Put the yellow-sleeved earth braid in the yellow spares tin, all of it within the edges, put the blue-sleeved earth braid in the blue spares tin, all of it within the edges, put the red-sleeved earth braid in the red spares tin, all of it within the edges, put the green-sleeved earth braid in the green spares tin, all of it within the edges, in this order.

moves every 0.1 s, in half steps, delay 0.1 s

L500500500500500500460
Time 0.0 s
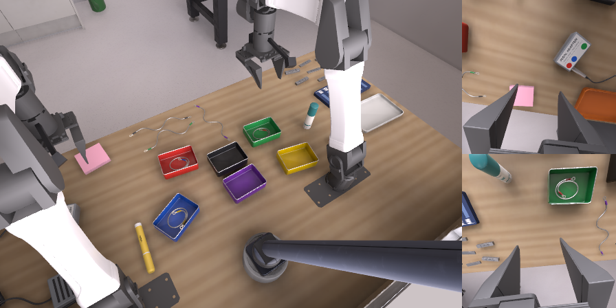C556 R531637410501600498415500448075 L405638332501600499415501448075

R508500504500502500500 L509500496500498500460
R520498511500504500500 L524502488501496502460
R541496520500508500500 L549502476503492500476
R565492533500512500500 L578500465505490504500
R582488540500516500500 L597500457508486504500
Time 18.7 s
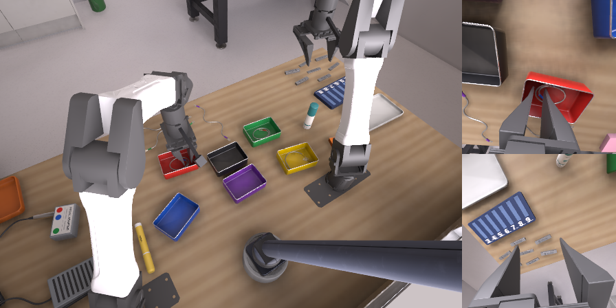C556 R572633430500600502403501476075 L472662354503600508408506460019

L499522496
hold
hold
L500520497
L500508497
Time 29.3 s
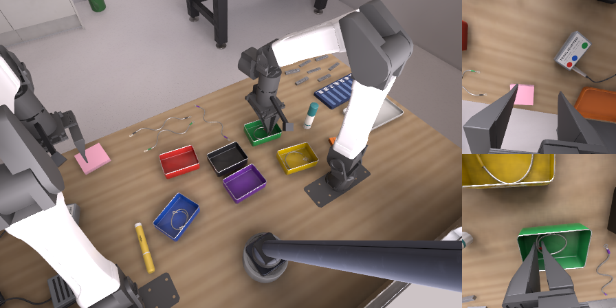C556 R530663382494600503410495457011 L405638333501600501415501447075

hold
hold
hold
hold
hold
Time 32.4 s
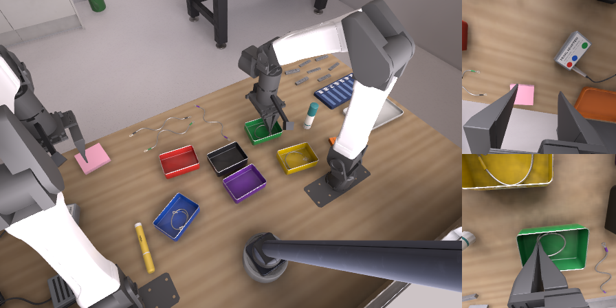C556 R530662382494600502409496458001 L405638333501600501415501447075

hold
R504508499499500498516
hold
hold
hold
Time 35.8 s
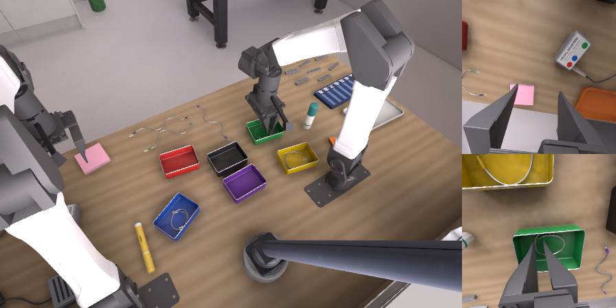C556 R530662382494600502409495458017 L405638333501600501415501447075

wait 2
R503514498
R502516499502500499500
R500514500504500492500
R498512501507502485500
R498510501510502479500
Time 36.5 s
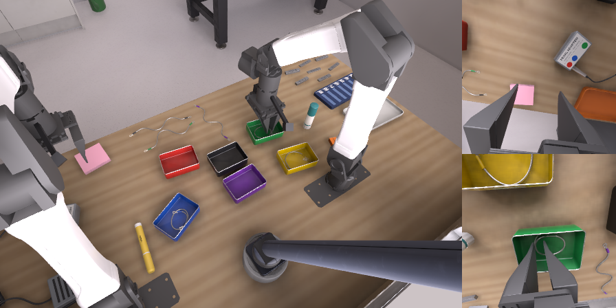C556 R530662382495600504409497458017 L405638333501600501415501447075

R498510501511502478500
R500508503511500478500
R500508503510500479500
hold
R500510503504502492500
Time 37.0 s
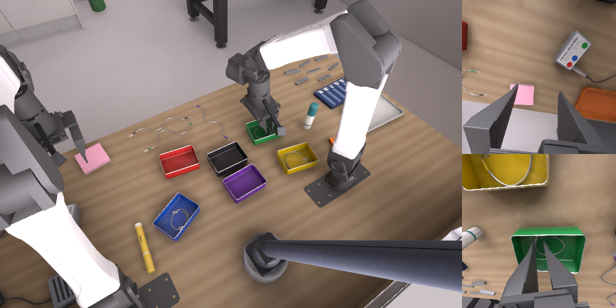C556 R530662381511599511410515459017 L405638333501600501415501447075

hold
hold
hold
hold
hold
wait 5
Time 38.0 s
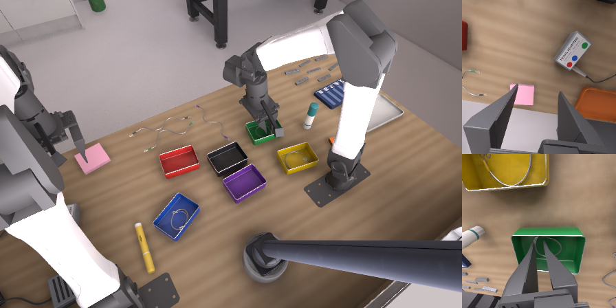C556 R530662381513598512410517459017 L405638333501600501415501447075

hold
hold
hold
hold
hold
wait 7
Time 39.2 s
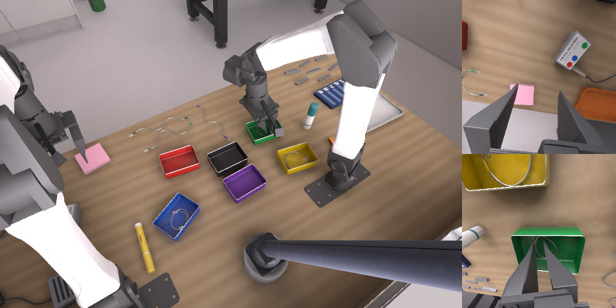C556 R530662381513598512410517459017 L405638333501600501415501447075

hold
hold
hold
hold
hold
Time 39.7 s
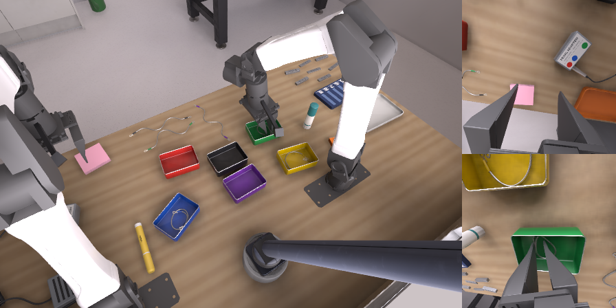C556 R530662381513598512410517459017 L405638333501600501415501447075

hold
hold
hold
hold
hold
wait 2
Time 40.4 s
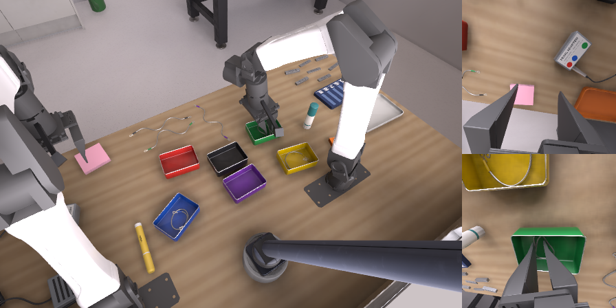C556 R530662381513598512410517459017 L405638333501600501415501447075

hold
hold
hold
hold
hold
hold
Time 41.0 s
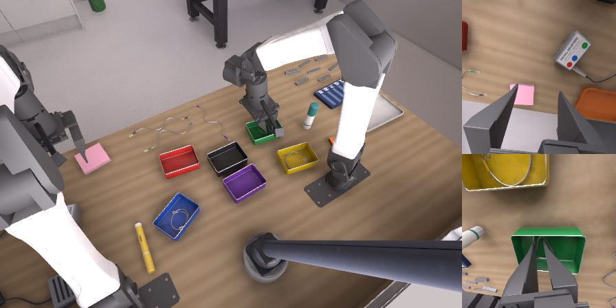C556 R530662381513598512410517459017 L405638333501600501415501447075

hold
hold
hold
hold
hold
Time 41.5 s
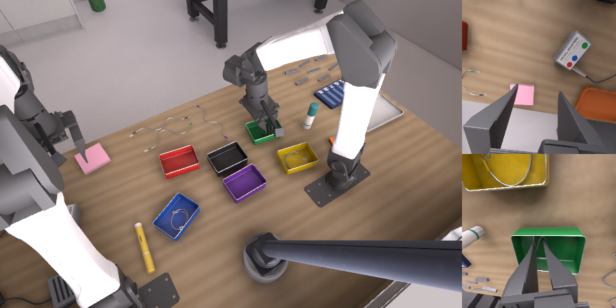C556 R530662381513598512410517459017 L405638333501600501415501447075

hold
hold
hold
hold
hold
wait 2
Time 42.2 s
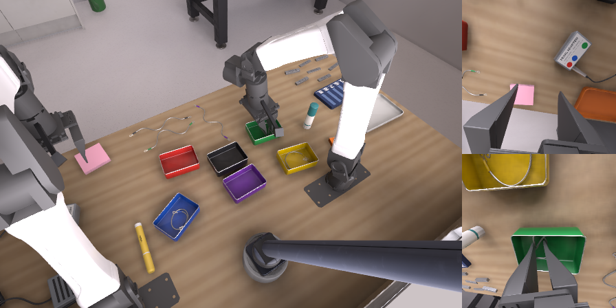C556 R530662381513598512410517459017 L405638333501600501415501447075

hold
R500500503
R498488501500500500500
R495468503498502504500
R491452504498502511500
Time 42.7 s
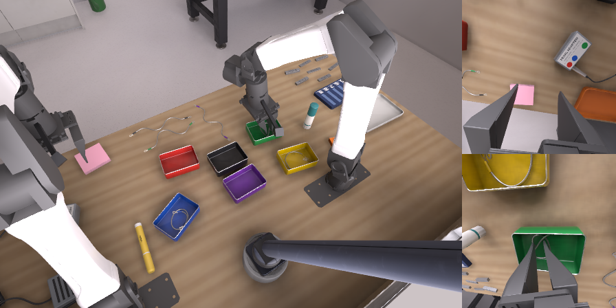C556 R530661381514598512410518459017 L405638333501600501415501447075

R486446508495504521500
R488450511490506527500
R491460511488506525500
R491470509492504520500
R493480505496502512500
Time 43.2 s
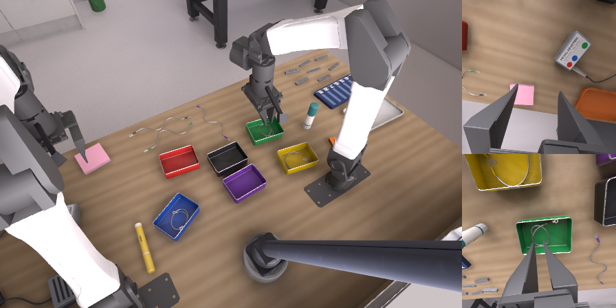C556 R528652382501600504407502462017 L405638333501600501415501447075

R495486503
hold
hold
hold
hold
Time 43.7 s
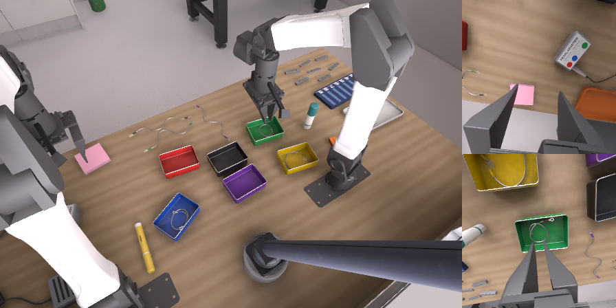C556 R528650382497600502407497463017 L405638333501600501415501447075

hold
hold
hold
hold
hold
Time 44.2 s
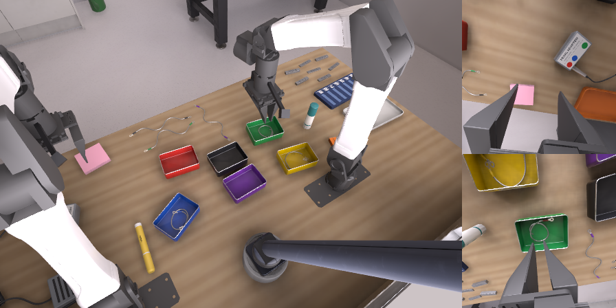C556 R528650382497600502407497463017 L405638333501600501415501447075

hold
hold
R487494495506504505500
R476498490511508505500
R475514486514510502500
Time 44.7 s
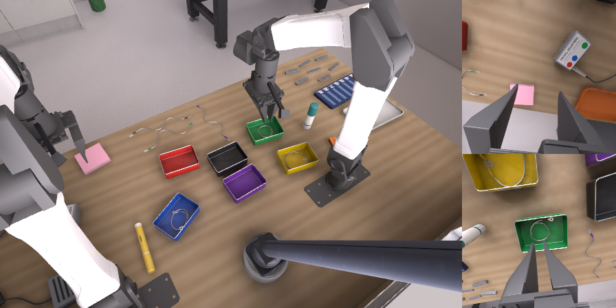C556 R527650382496600503407497464017 L405638333501600501415501447075

R479532483513508501500
R488544486
R495548493
R499544498
R503542498
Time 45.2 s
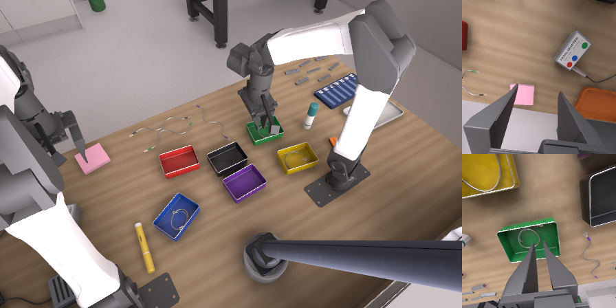C556 R522657379494599511405498469017 L405638333501600501415501447075

R503534498
R505526497
R503518498
R503518498500500497483
hold
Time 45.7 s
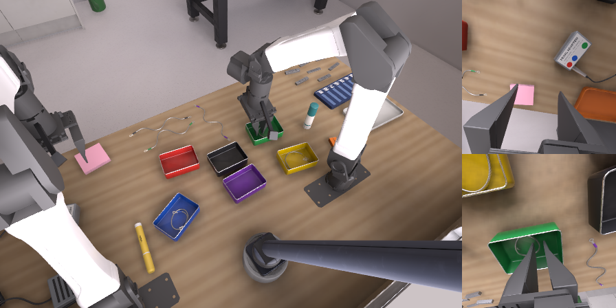C556 R522662380493599511405497468017 L405638333501600501415501447075

hold
hold
R503512498
R504500499
R506484501
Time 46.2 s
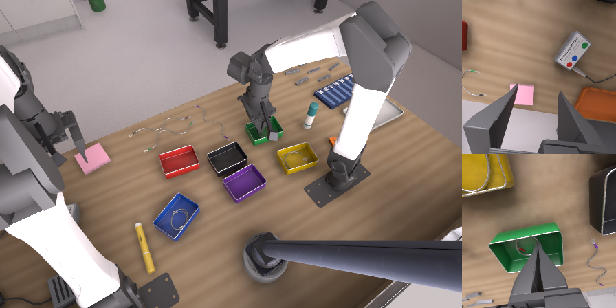C556 R522662380493599512405497468001 L405638333501600501415501447075

R508462504497496500500
R511448509495488503500
R510448515494480509500
R509458516490472514500
R508468514488468514500
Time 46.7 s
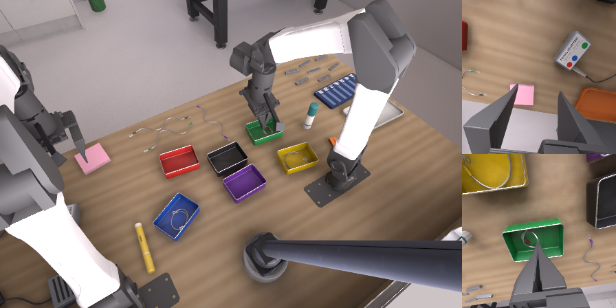C556 R525655381492599507408496462000 L405638333501600501415501447075

R509474513488466514500
R508480511488466514500
R510486510485466513500
R510486510484466511500
R511484509484466511500
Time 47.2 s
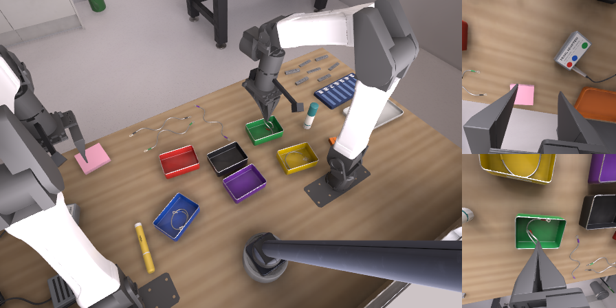C556 R527650383482598492423481439000 L405638333501600501415501447075

R509484509486470512500
R506488508488476511500
R502492506493486507500
hold
R498498504
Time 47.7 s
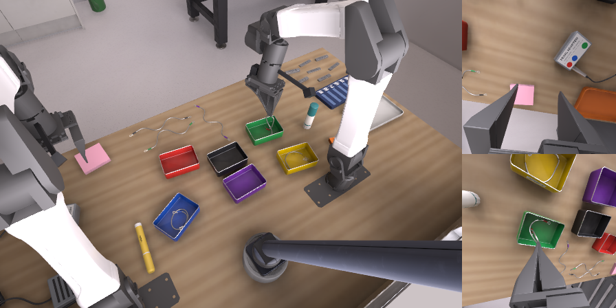C556 R530647385477595478441468425000 L405638333501600501415501447075

hold
hold
hold
hold
hold
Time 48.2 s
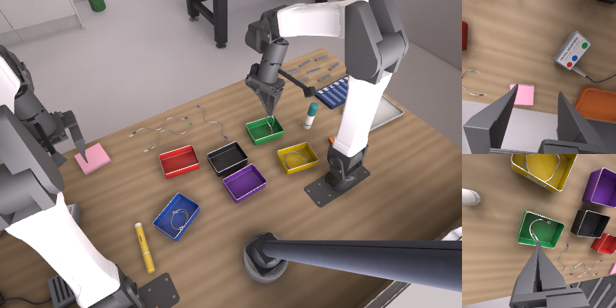C556 R530646385477595478441468425000 L405638333501600501415501447075

hold
hold
hold
hold
hold
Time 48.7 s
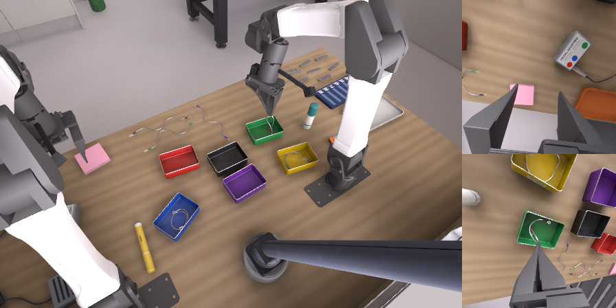C556 R530646385477595478441468425000 L405638333501600501415501447075

hold
hold
hold
hold
hold
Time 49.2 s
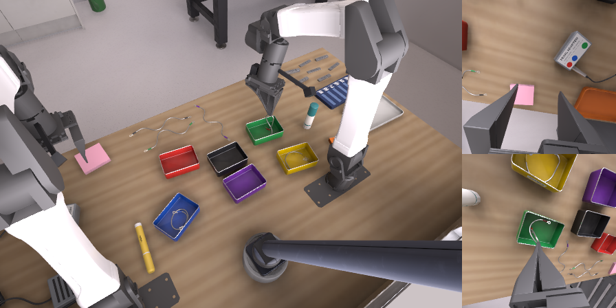C556 R530646385477595478441468425000 L405638333501600501415501447075

hold
hold
hold
hold
hold
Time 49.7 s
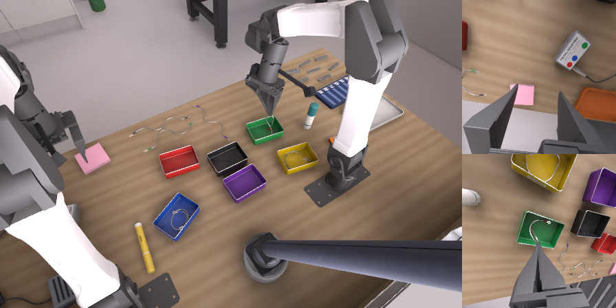C556 R530646385477595478441468425000 L405638333501600501415501447075

hold
hold
hold
hold
hold
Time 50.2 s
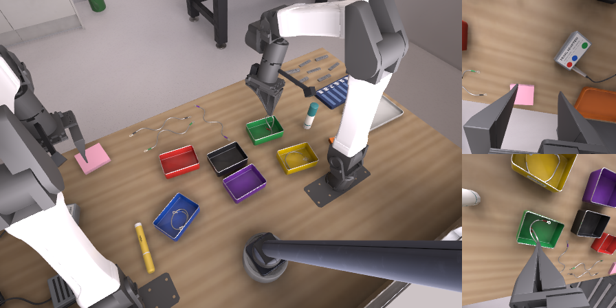C556 R530646385477595478441468425000 L405638333501600501415501447075

hold
hold
hold
hold
hold
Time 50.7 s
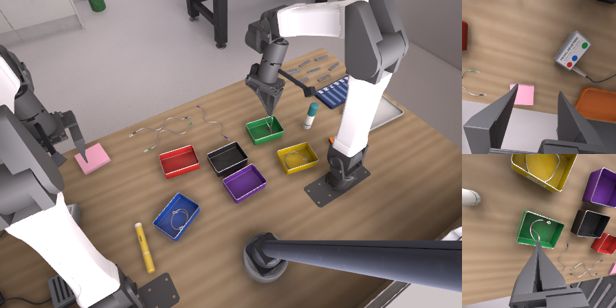C556 R530646385477595478441468425000 L405638333501600501415501447075

hold
hold
hold
hold
hold
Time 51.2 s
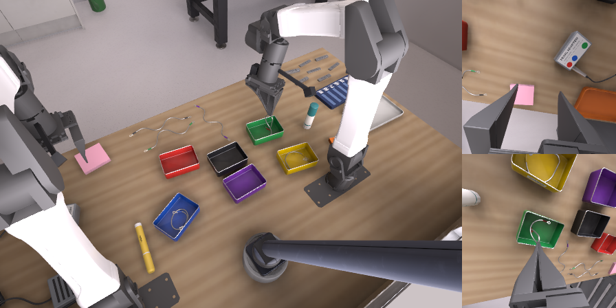C556 R530646385477595478441468425000 L405638333501600501415501447075

hold
hold
hold
hold
hold
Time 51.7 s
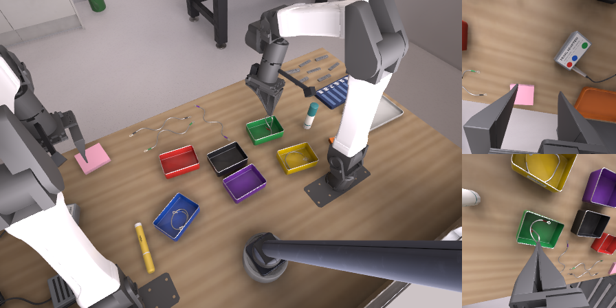C556 R530646385477595478441468425000 L405638333501600501415501447075

hold
hold
hold
hold
hold
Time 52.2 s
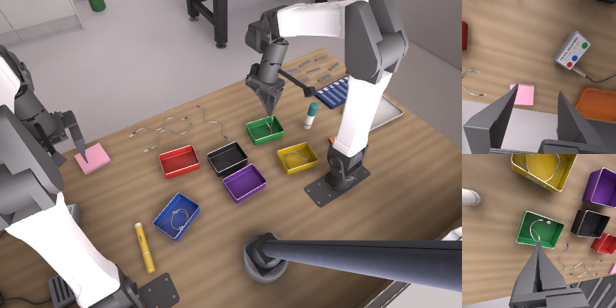C556 R530646385477595478441468425000 L405638333501600501415501447075

hold
hold
hold
hold
hold
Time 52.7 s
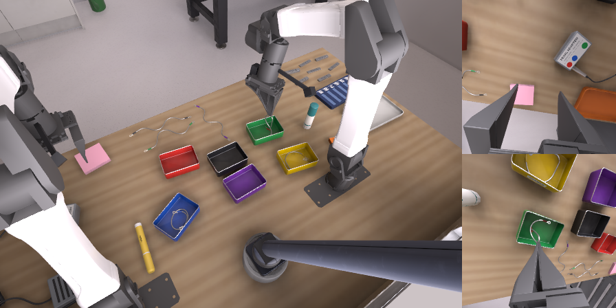C556 R530646385477595478441468425000 L405638333501600501415501447075

hold
hold
hold
hold
hold
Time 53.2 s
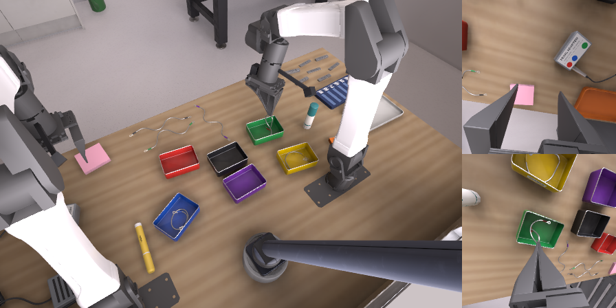C556 R530646385477595478441468425000 L405638333501600501415501447075

hold
hold
hold
hold
hold
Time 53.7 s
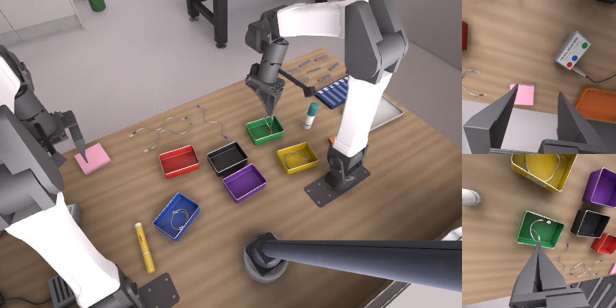C556 R530646385477595478441468425000 L405638333501600501415501447075

hold
hold
hold
hold
hold
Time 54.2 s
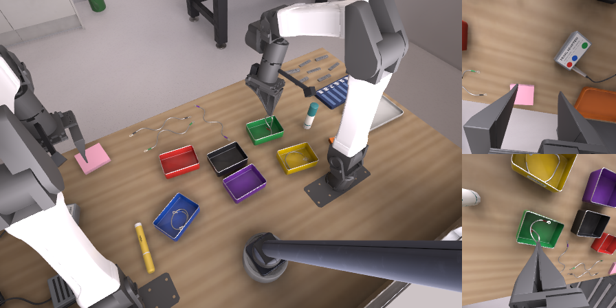C556 R530646385477595478441468425000 L405638333501600501415501447075

hold
hold
hold
hold
hold
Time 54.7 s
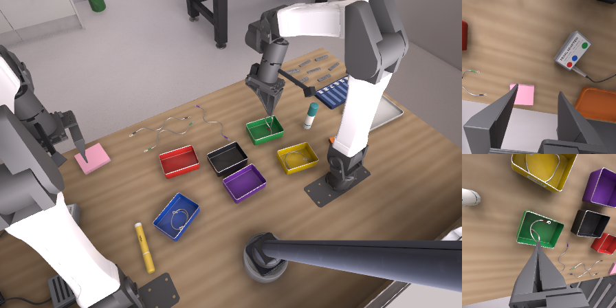C556 R530646385477595478441468425000 L405638333501600501415501447075

hold
hold
hold
hold
hold
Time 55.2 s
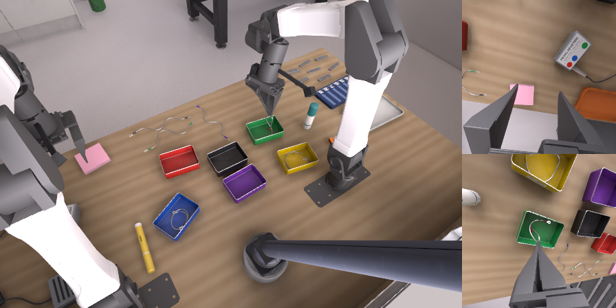C556 R530646385477595478441468425000 L405638333501600501415501447075

hold
hold
hold
hold
hold
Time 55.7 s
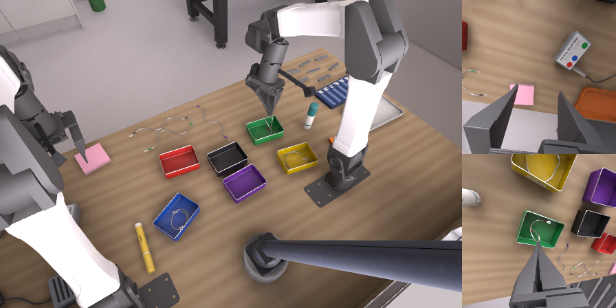C556 R530646385477595478441468425000 L405638333501600501415501447075

hold
hold
hold
hold
hold
